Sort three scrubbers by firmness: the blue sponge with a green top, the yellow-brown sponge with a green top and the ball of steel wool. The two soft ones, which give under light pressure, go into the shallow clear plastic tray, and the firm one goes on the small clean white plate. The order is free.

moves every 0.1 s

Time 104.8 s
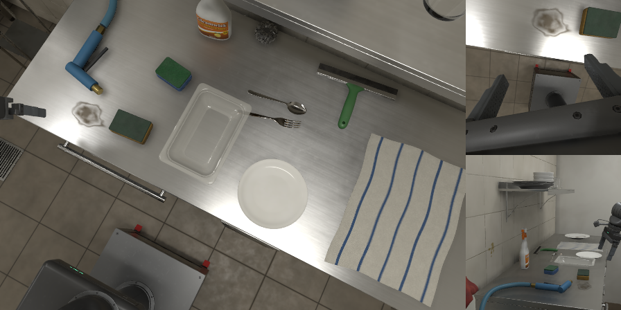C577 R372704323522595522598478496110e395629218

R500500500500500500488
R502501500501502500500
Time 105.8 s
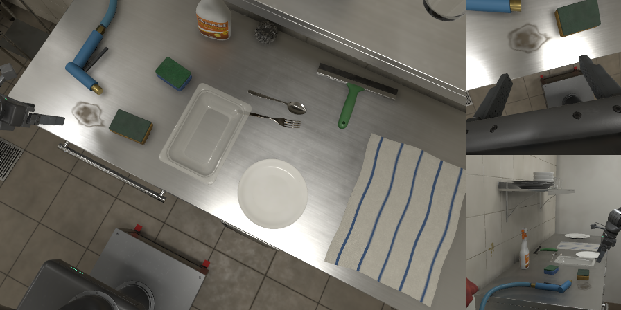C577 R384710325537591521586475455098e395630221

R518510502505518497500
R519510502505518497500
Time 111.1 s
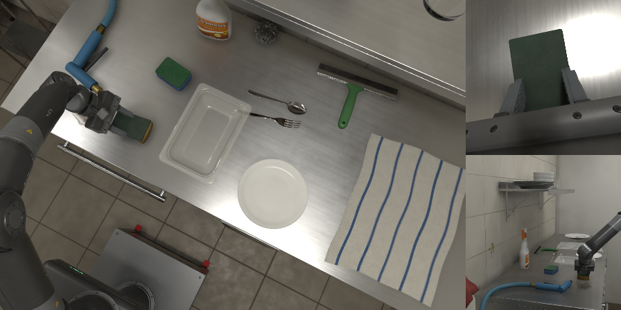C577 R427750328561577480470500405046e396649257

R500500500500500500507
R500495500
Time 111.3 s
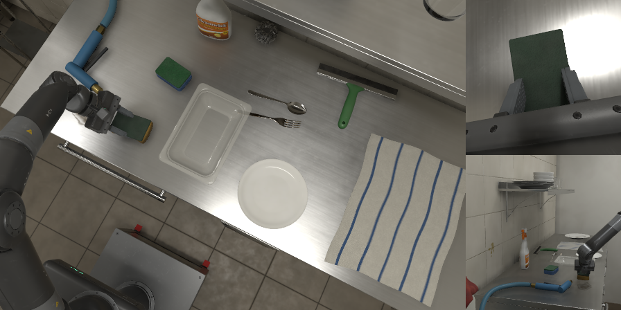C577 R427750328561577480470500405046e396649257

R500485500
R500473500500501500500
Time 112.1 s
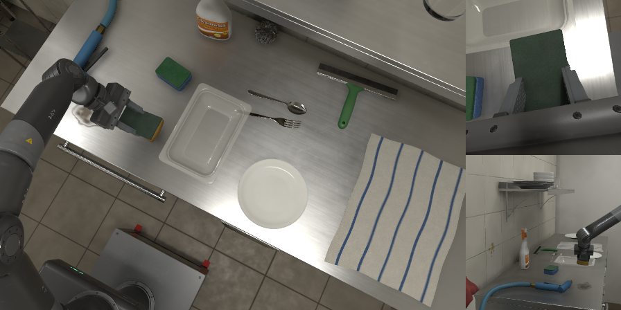C577 R441731324559577477464500407047e400642247

R553500483500503499500
R553501483500503499500
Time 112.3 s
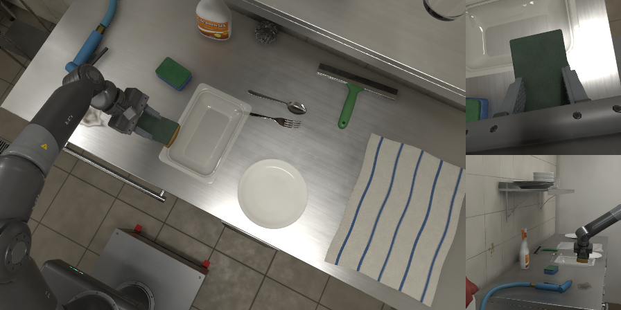C577 R453731320559577475461500408047e404641246

R552501483500503500500
R549502484500503500500
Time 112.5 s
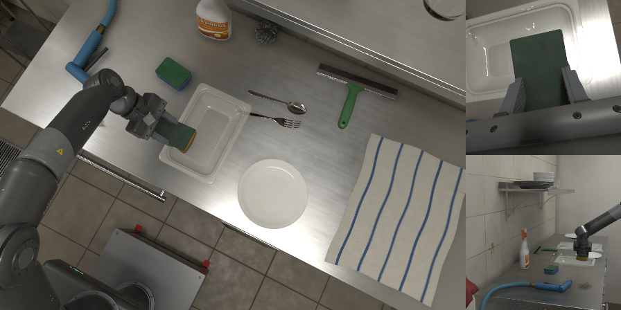C577 R464731316558577474459500409047e408641245

R543505486500503500500
R533511489500503500500
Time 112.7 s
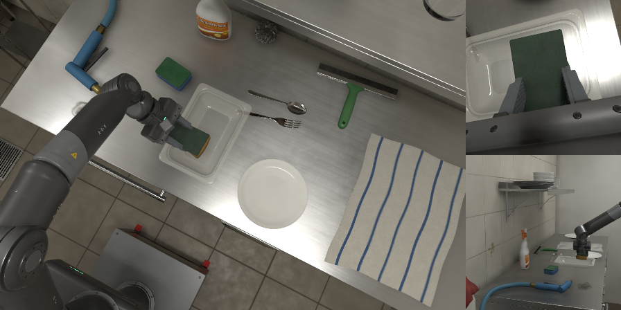C577 R473733314558577472457500410047e411641245

R521519493
R509526497500501499500
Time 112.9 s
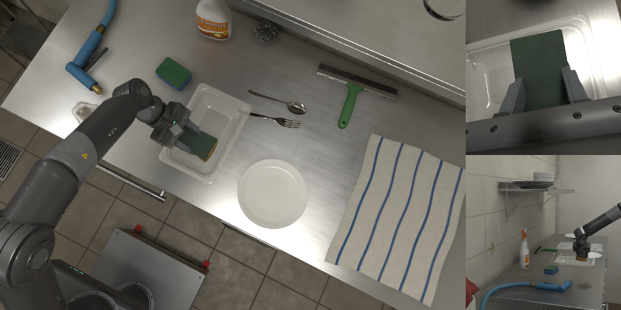C577 R476737312557577472456500410047e413642246

R503529499
R500526500500501500500
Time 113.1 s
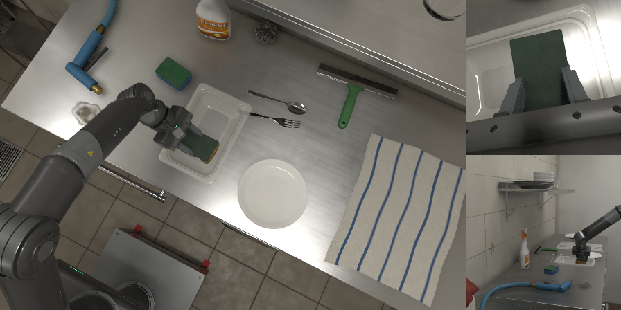C577 R477744312558576471456500410047e414644249

R500521500
R500513500500500500529
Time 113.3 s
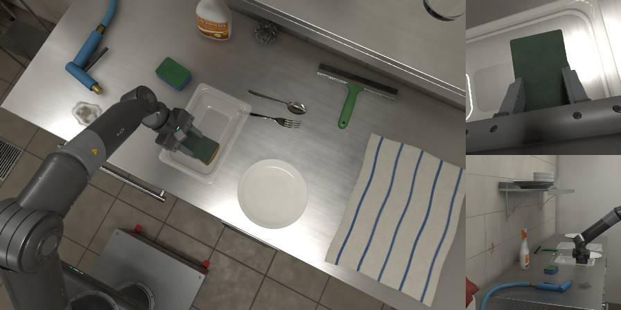C577 R477748312557577471455500411047e414646251

hold
hold
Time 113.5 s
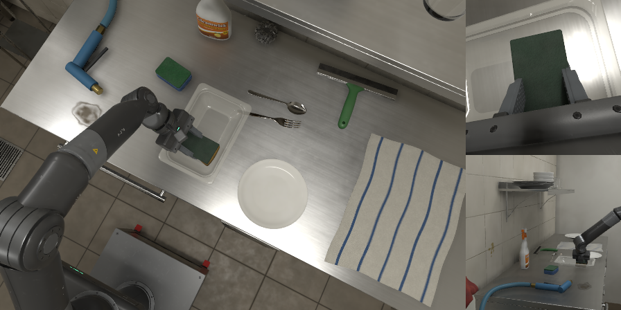C577 R477748312558576471455500411052e414647252

hold
R500500500
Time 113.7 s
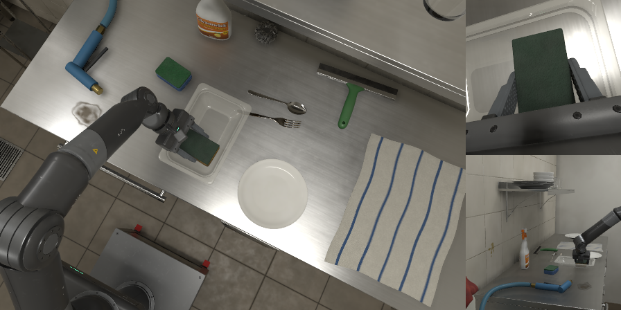C577 R477748312558577471455500411072e414647251

hold
hold
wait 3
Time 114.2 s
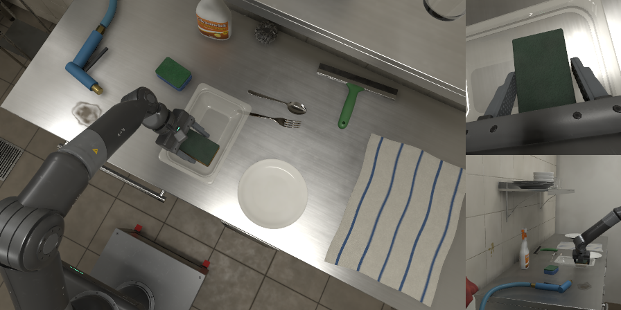C577 R477748312558577471455500411076e414647252

R498490501
R496479502500500500518
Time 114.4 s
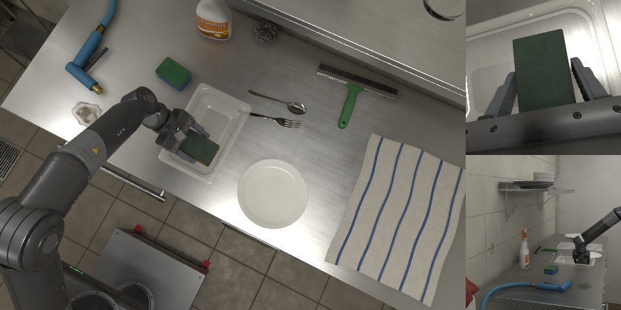C577 R476747312558577471455500411076e414646251

R495469503
R494466505500499500500
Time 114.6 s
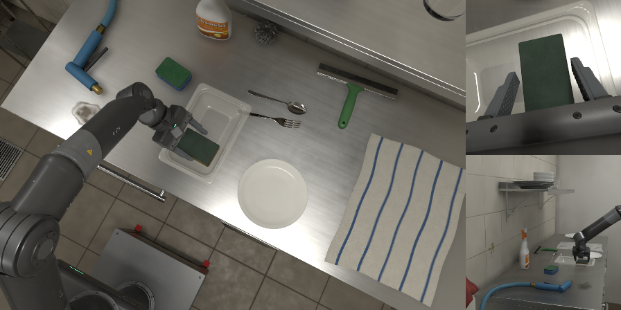C577 R475741313558577471455500411076e413644249

R491469513500498500500
R487477523
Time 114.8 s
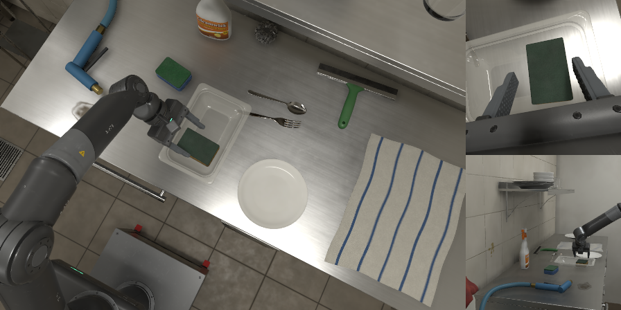C577 R474734315558577472457500410083e412643247

R484487536500498499500
R481494546500498499500
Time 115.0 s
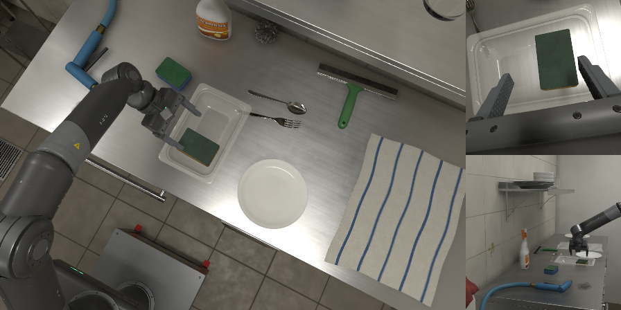C577 R470730323559576473458500409094e411645250

R480498550500498499500
R480499551500497499500
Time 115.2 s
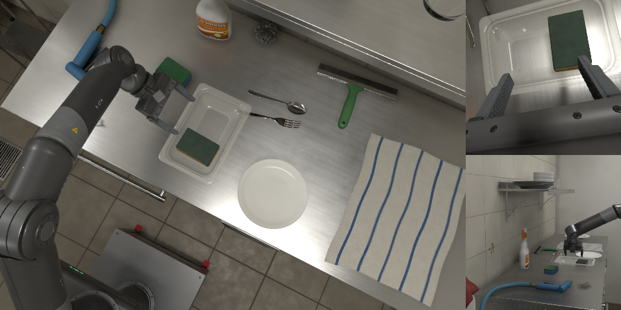C577 R466730333559576474459500409094e410650257

R480500551
R480501551500497500500
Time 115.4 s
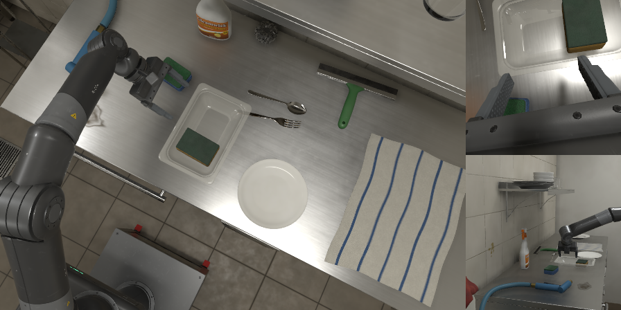C577 R462730344560576474461500408094e409657265

R481502549500497500500
R482503547500497499500
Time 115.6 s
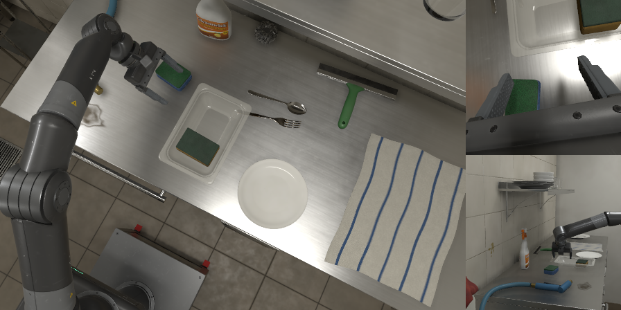C577 R457730355560576476462500407094e408665272

R485505541
R487505534500498499500
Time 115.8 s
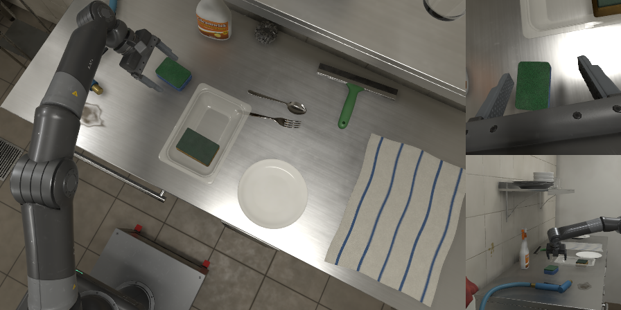C577 R454731364561575476464500407094e407675279

R490505526
R493505519
